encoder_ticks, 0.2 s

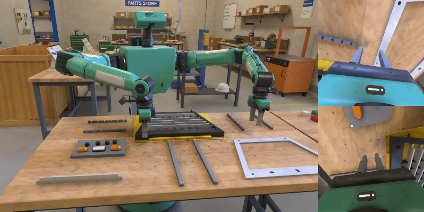R joints 104 37 -110 92 -79 79 -23, 637 -203 74, 0 0 -100, -97 26 0, 24. L joints 105 42 -115 75 105 -79 -73, 701 343 77, -1 0 -100, 98 -21 -1, 50. Torso joints 586. Base. Camera 1454 -451 509, -88 34 -34, 35 94 1
3232,2471,800,3095,1147,2942,1786,24,3243,2528,745,2905,3240,1144,1223,50,586,0,0,2048

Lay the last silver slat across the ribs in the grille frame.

3233,2503,790,3042,1151,2950,1701,24,3209,2463,755,2764,3257,1139,1128,50,585,0,0,2048
